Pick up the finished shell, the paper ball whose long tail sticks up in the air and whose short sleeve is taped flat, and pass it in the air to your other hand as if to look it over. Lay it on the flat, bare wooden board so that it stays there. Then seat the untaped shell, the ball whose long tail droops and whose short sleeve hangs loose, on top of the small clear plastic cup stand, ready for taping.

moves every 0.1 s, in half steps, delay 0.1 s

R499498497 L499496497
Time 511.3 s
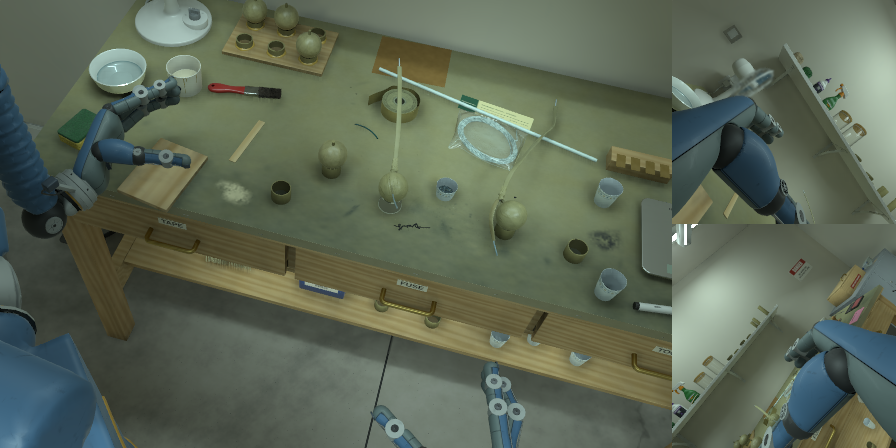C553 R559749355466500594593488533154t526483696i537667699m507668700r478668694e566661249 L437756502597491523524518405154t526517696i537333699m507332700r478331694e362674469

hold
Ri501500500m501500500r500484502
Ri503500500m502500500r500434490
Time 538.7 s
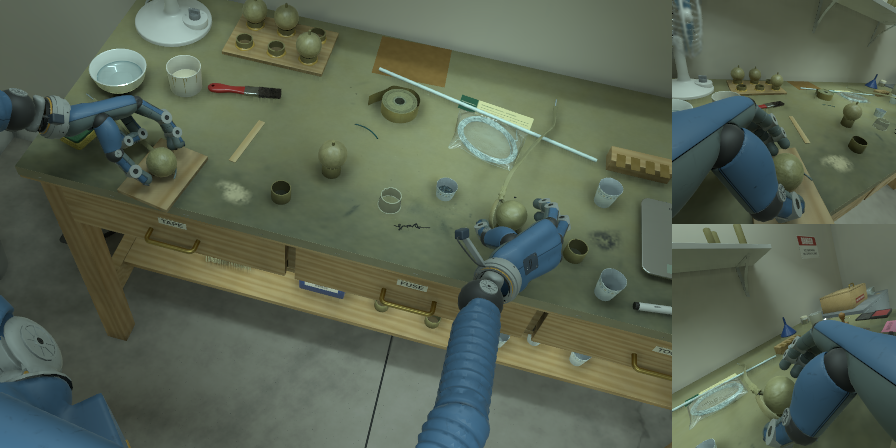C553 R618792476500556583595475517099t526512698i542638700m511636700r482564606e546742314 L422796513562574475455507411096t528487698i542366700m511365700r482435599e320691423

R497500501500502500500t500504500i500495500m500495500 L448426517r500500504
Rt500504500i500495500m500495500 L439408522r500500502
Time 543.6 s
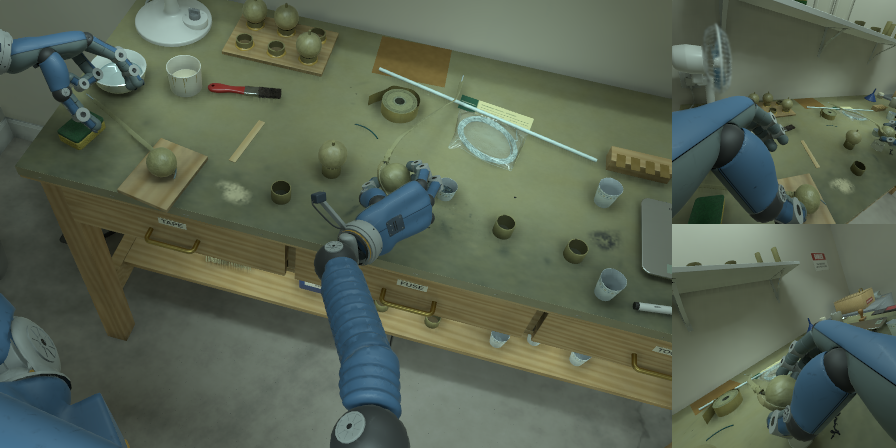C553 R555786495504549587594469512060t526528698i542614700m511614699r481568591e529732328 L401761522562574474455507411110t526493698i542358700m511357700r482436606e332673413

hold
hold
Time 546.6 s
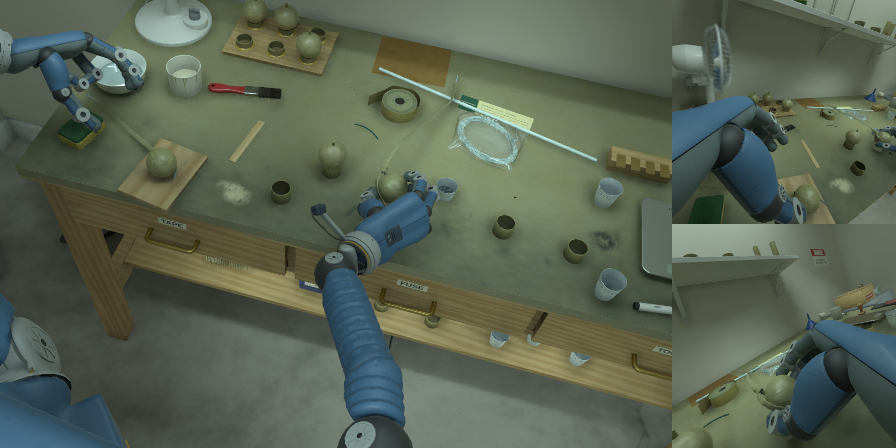C553 R555794495504549587594470513060t527528698i542614700m512614700r481569590e532740328 L401761522562574474455507411110t526493698i542358700m511357700r482436606e332673413

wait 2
Rt500507499i499496499m500497499
R498496495t500502500i500499500m500499500
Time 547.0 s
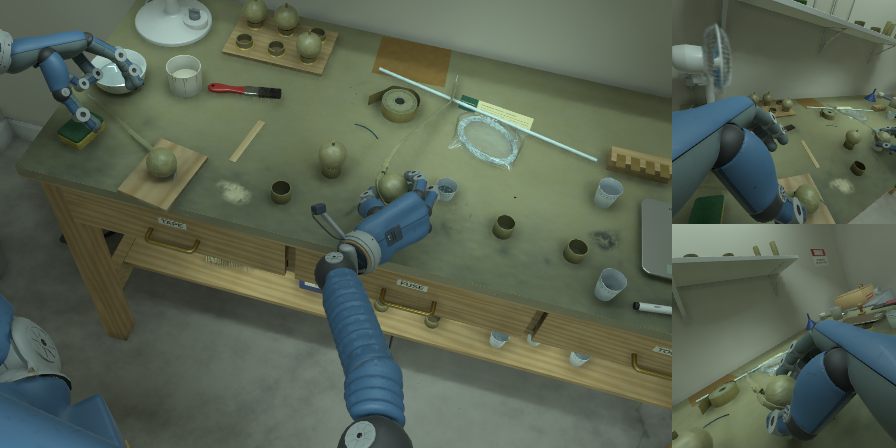C553 R555793495504549587594470513060t527528698i542614700m512614700r481569590e532740328 L401761522562574474455507411110t526493698i542358700m511357700r482436606e332673413

Rt500499500i500501500m500501500
R499494493t500498500i500502500m500503500
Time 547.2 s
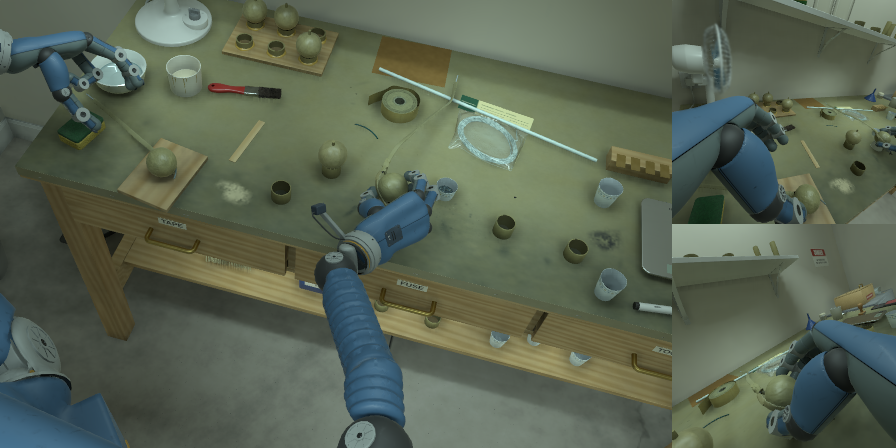C553 R555793495504549587594470513061t527528698i542615700m512614700r481569590e532740328 L401761522562574474455507411110t526493698i542358700m511357700r482436606e332673413

R499494493t500497500i500503500m500504500
R498492490t500495500i500507500m500507500r500499502
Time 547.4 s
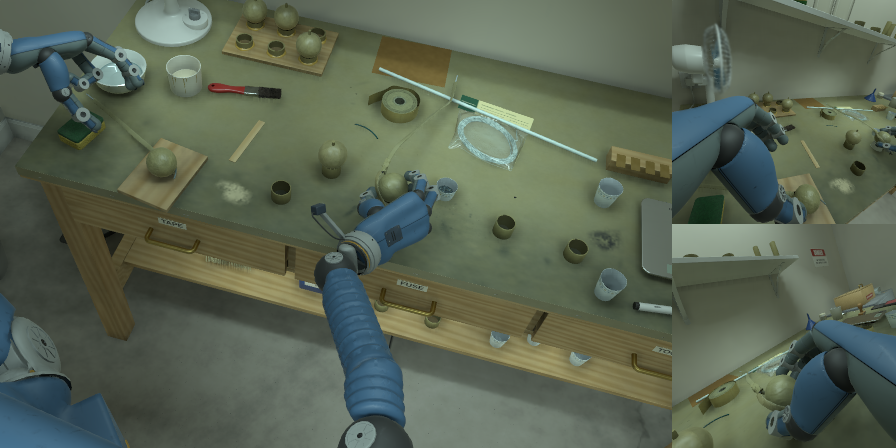C553 R555793495504549587594470513064t527526698i542616700m512616700r481569590e532740327 L401761522562574474455507411110t526493698i542358700m511357700r482436606e332673413

R499488479t500487500i500516500m500516500r500498507
R498480468t499481500i500522500m500522500r501496510
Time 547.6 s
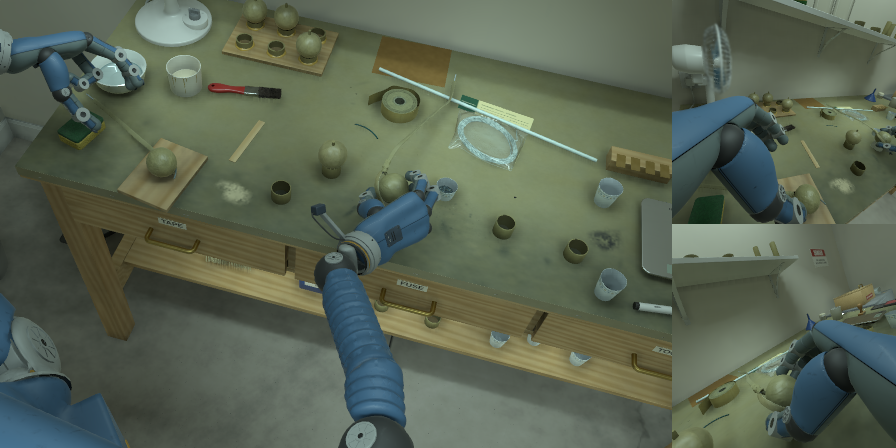C553 R555793494504549587594470513069t527524698i542619700m512619700r481569590e532740327 L401761522562574474455507411110t526493698i542358700m511357700r482436606e332673413

R498468448t499477500i500525500m500525500r501497511
R498456435t500475500i499520500m499525500r500499508
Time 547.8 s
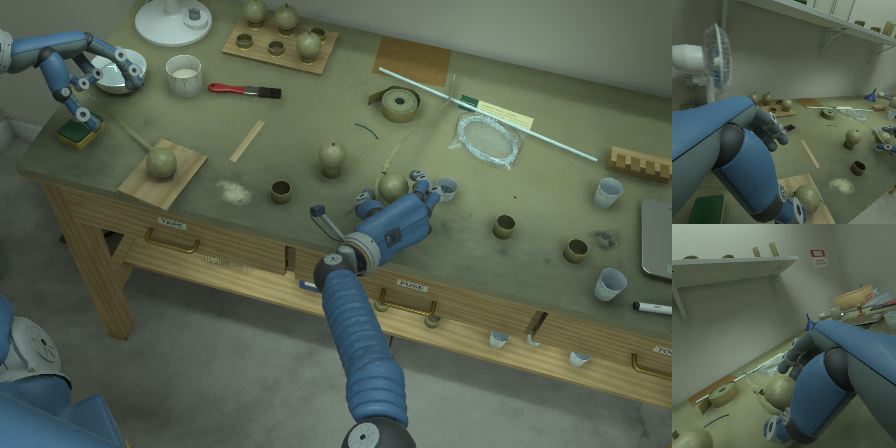C553 R554792493504549587594469513093t527513698i542632700m512632700r481566597e533738326 L401761522562574474455507411110t526493698i542358700m511357700r482436606e332673413

R497440419t501487501i499517499m499519499r500500506
R496428407t500493499i500511499
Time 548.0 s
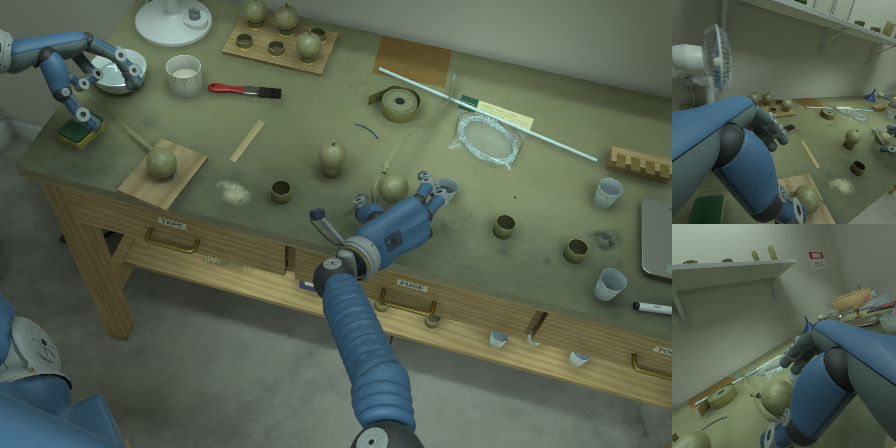C553 R554790489504548587594469512126t526497698i542648700m512649700r482565603e536735323 L401761522562574474455507411110t526493698i542358700m511357700r482436606e332673413

R495416404i500507500
R495410409
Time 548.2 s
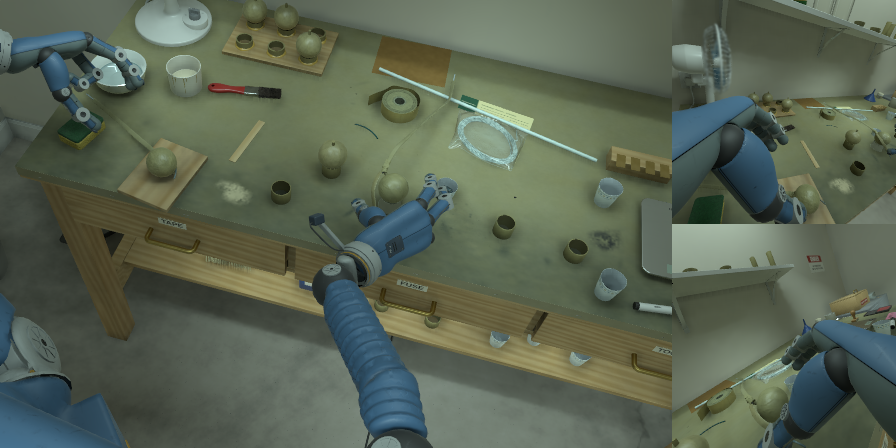C553 R554785482505548588594469512141t527492699i541657700m511659699r482565606e540729318 L401761522562574474455507411110t526493698i542358700m511357700r482436606e332673413

R496414420t500499500
R497422432e520442445
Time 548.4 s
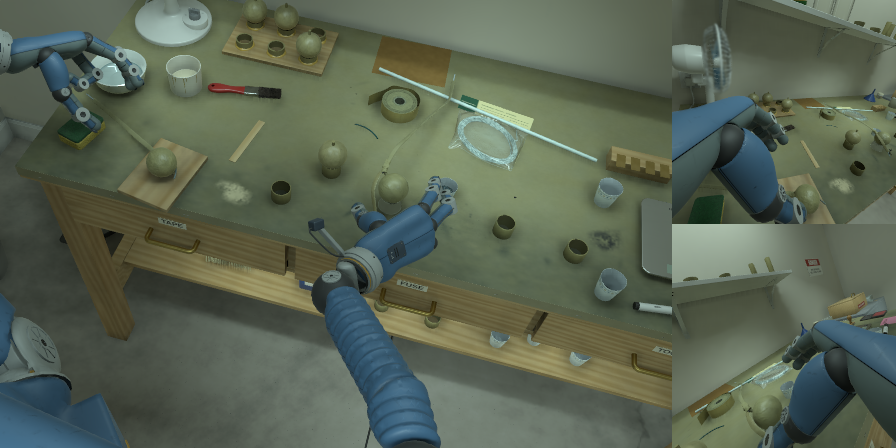C553 R554779475505548588594469512144t526490698i542660700m511659699r482565606e543722312 L401761522562574474455507411110t526493698i542358700m511357700r482436606e332673413

R496436447
R497450459
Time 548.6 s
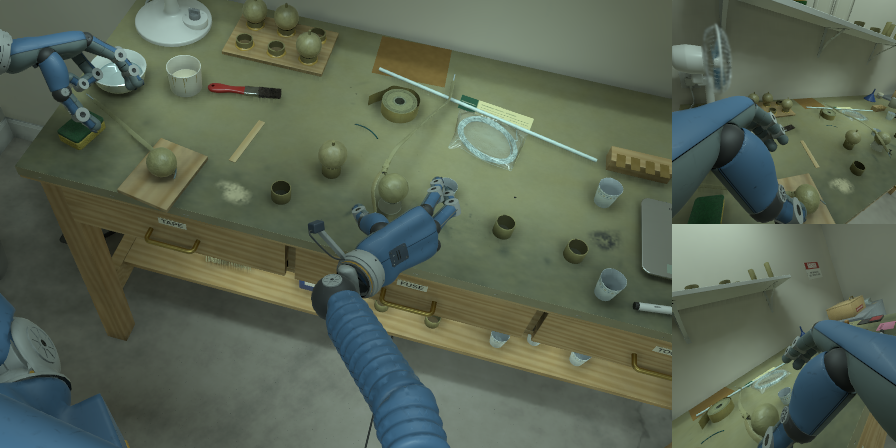C553 R554772469504548588594469512144t526490698i541660700m511659699r482565606e545717307 L401761522562574474455507411110t526493698i542358700m511357700r482436606e332673414

hold
R499482484
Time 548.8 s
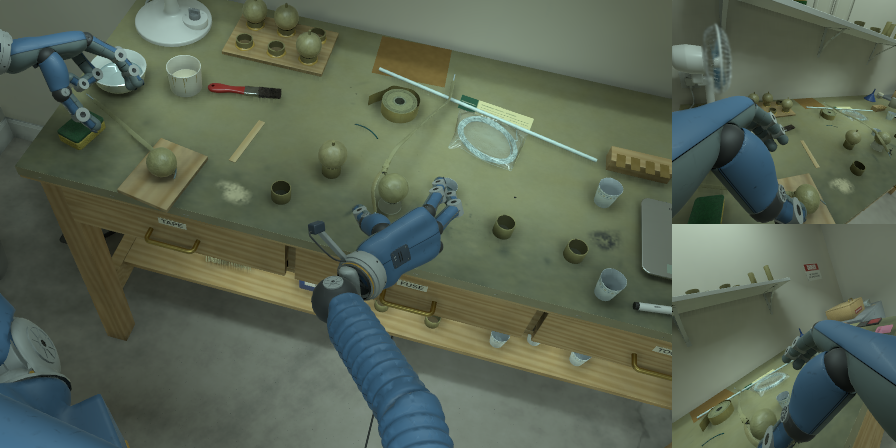C553 R553768466504548587594469512144t526490698i541660700m511659699r482565606e546713303 L401761522562574474455507411110t526493698i542358700m511357700r482436606e332673414

hold
hold
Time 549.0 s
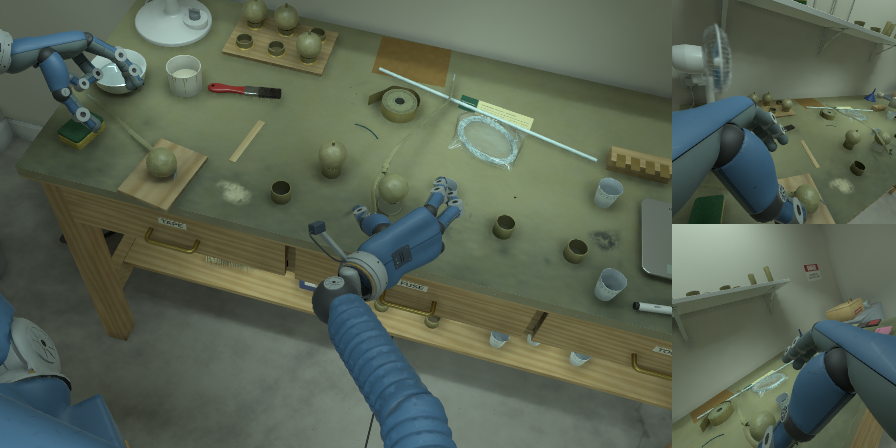C553 R553767465504549587594470513144t526490698i541660700m511659699r482565606e546712302 L401761522562574474455507411110t526493698i542358700m511357700r482436606e332673414

hold
hold
hold
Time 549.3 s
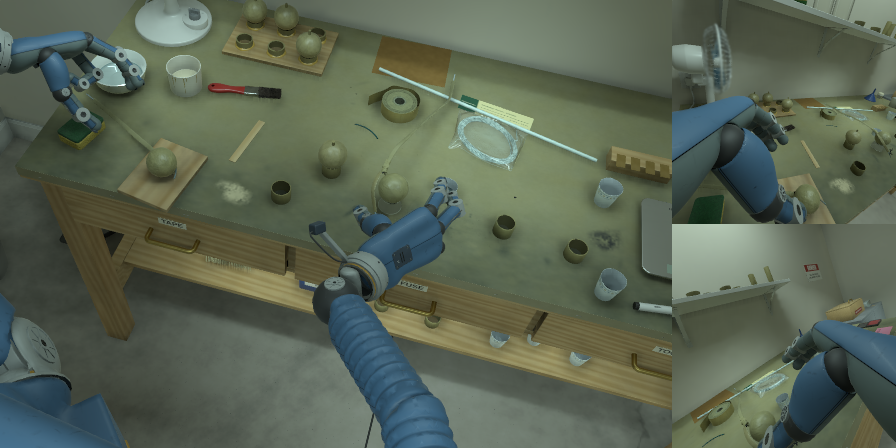C553 R553767464504549587594470513144t526490698i541660700m511659699r482565606e547712301 L401761522562574474455507411110t526493698i542358700m511357700r482436606e332673414

hold
R496496498
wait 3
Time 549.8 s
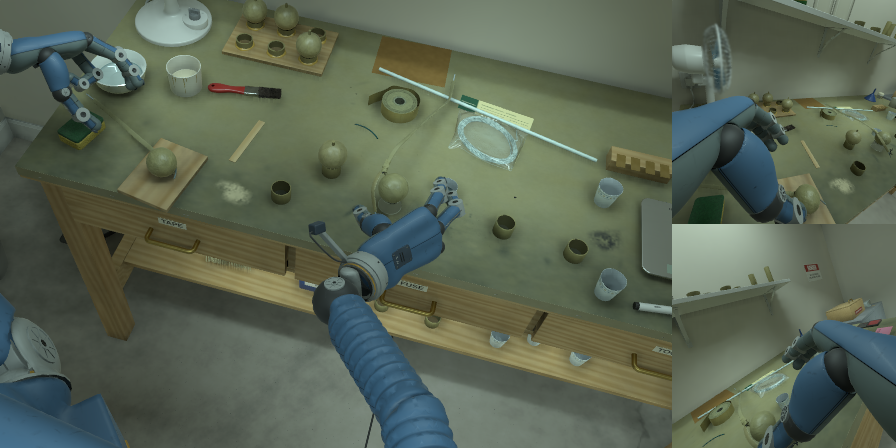C553 R553767464504549587594470513144t526490698i541660700m511659699r482565606e546712301 L401761522562574474455507411110t526493698i542358700m511357700r482436606e332673414

hold
hold
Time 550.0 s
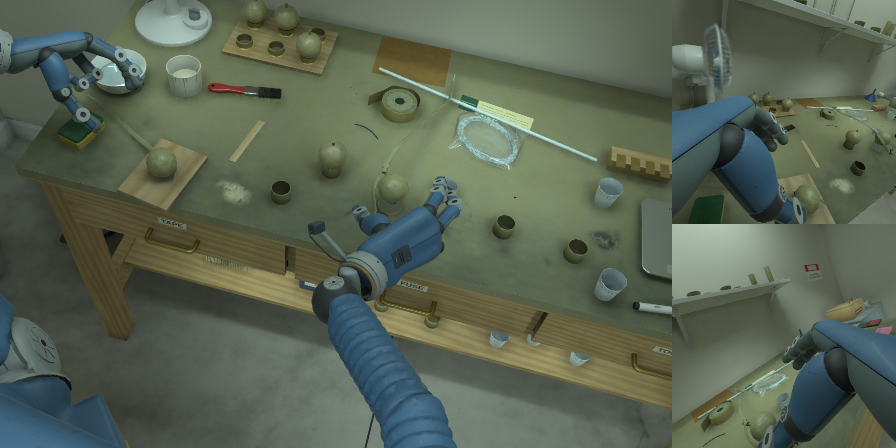C553 R553766465504549587594470513144t526490698i541660700m511659699r482565606e546712301 L401761522562574474455507411110t526493698i542358700m511357700r482436606e332673414

hold
hold
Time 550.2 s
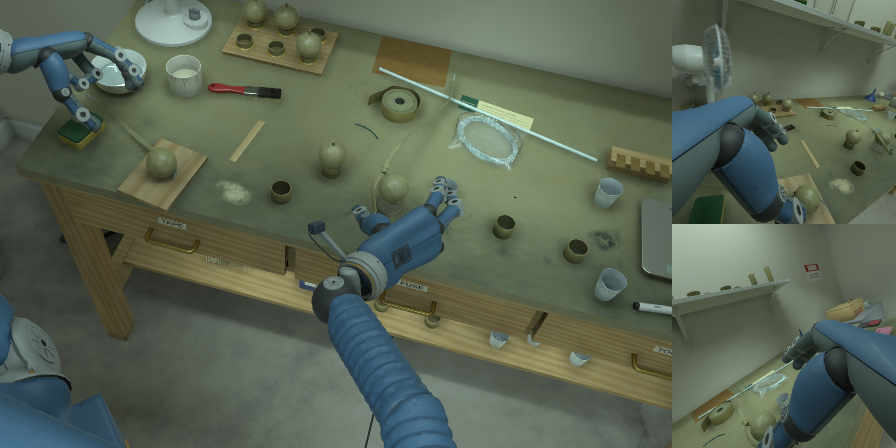C553 R553766465504549587594470513144t526490698i541660700m511659699r482565606e546712301 L401761522562574474455507411110t526493698i542358700m511357700r482436606e332673414

hold
hold
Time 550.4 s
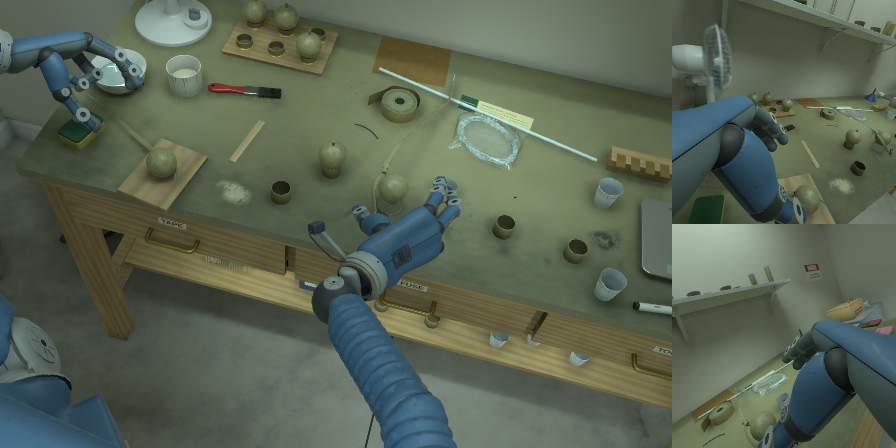C553 R553766465504549587594470513144t526490698i541660700m511659699r482565606e546712301 L401761522562574474455507411110t526493698i542358700m511357700r482436606e332673414

hold
hold
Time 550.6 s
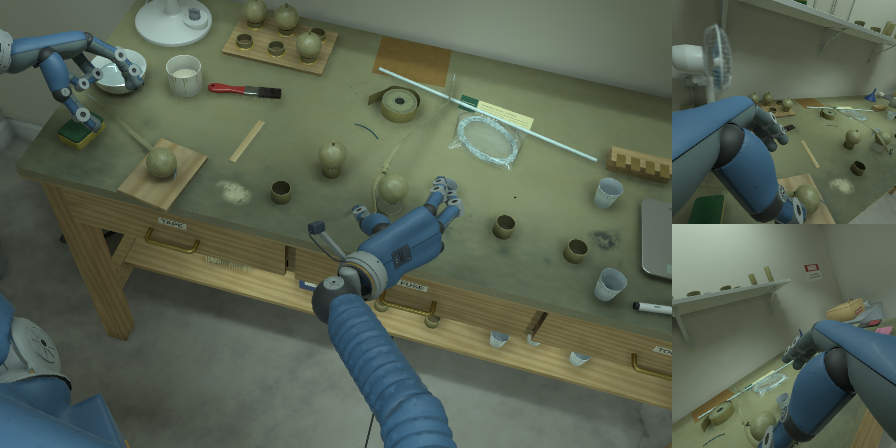C553 R553766465504549587594470513144t526490698i541660700m511659699r482565606e546712301 L401761522562574474455507411110t526493698i542358700m511357700r482436606e332673414

done
